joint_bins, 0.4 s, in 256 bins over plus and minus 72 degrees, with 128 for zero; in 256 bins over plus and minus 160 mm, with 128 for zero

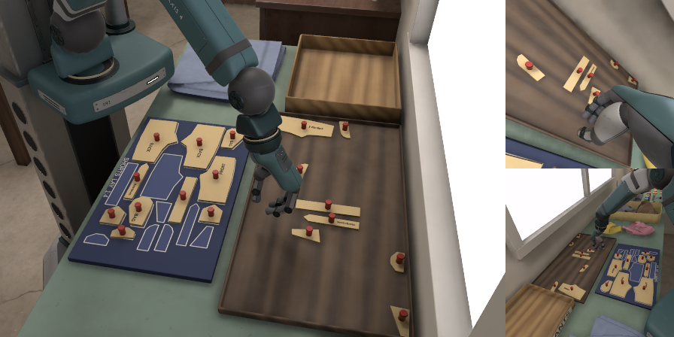R joints 0 34 97 33 -20, 605 3 63, -31 -20 -93, 89 27 -36, 16, tips 15 31 124, 24 62 125, 6 63 126. Torso joints 556. Base. Camera 1023 -493 738, -50 55 -67, 74 67 0

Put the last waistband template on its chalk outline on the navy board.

121 151 86 151 153 43 128 128 128 128 128 128 128 128 128 128 128 128 128
